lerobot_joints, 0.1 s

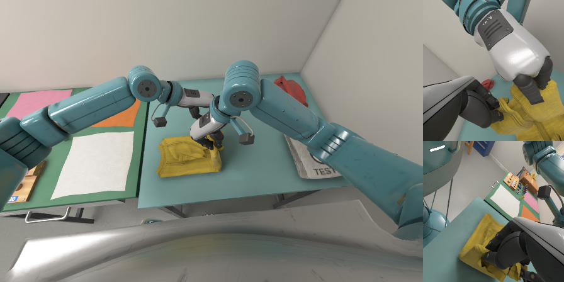R joints 50 20 -54 120 56 -99 -6, 350 -33 157, -1 -24 -97, 14 96 -24, 1, tips 14 33 125, 21 48 125, 4 50 127. L joints 67 28 -74 99 82 -46 -17, 447 -33 157, -1 -24 -97, -21 95 -24, 1, tips 15 -33 125, 21 -50 126, 5 -50 125. Torso joints 340. Base. Head -6 60. Camera 123 -7 578, 50 -5 -87, -10 -99 0
{"right_j1.pos": 49.5, "right_j2.pos": 19.8, "right_j3.pos": -54.0, "right_j4.pos": 120.4, "right_j5.pos": 56.2, "right_j6.pos": -98.6, "right_j7.pos": -5.6, "right_grip.pos": 1, "right_thumb_x.pos": 14.3, "right_thumb_y.pos": 32.7, "right_thumb_z.pos": 124.6, "right_index_x.pos": 21.1, "right_index_y.pos": 47.5, "right_index_z.pos": 124.7, "right_middle_x.pos": 4.1, "right_middle_y.pos": 49.7, "right_middle_z.pos": 126.5, "left_j1.pos": 66.6, "left_j2.pos": 28.5, "left_j3.pos": -74.1, "left_j4.pos": 98.8, "left_j5.pos": 81.6, "left_j6.pos": -46.0, "left_j7.pos": -17.4, "left_grip.pos": 2, "left_thumb_x.pos": 14.7, "left_thumb_y.pos": -33.3, "left_thumb_z.pos": 124.6, "left_index_x.pos": 21.3, "left_index_y.pos": -49.9, "left_index_z.pos": 125.5, "left_middle_x.pos": 4.6, "left_middle_y.pos": -49.6, "left_middle_z.pos": 125.5, "t1.pos": 339.5, "forward.pos": 0.0, "left.pos": 0.0, "turn_left.pos": 0.0, "pan.pos": -6.0, "tilt.pos": 60.1}

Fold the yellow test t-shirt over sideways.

{"right_j1.pos": 50.0, "right_j2.pos": 18.5, "right_j3.pos": -55.0, "right_j4.pos": 119.5, "right_j5.pos": 55.2, "right_j6.pos": -99.0, "right_j7.pos": -5.1, "right_grip.pos": 0, "right_thumb_x.pos": 20.4, "right_thumb_y.pos": 74.2, "right_thumb_z.pos": 103.7, "right_index_x.pos": 17.5, "right_index_y.pos": 21.6, "right_index_z.pos": 110.1, "right_middle_x.pos": 5.3, "right_middle_y.pos": 34.0, "right_middle_z.pos": 117.0, "left_j1.pos": 65.8, "left_j2.pos": 29.5, "left_j3.pos": -73.7, "left_j4.pos": 99.2, "left_j5.pos": 82.5, "left_j6.pos": -45.2, "left_j7.pos": -18.9, "left_grip.pos": 0, "left_thumb_x.pos": 20.2, "left_thumb_y.pos": -74.2, "left_thumb_z.pos": 103.4, "left_index_x.pos": 17.6, "left_index_y.pos": -21.5, "left_index_z.pos": 109.4, "left_middle_x.pos": 5.1, "left_middle_y.pos": -35.3, "left_middle_z.pos": 117.1, "t1.pos": 339.5, "forward.pos": 0.0, "left.pos": 0.0, "turn_left.pos": 0.0, "pan.pos": -6.0, "tilt.pos": 60.1}
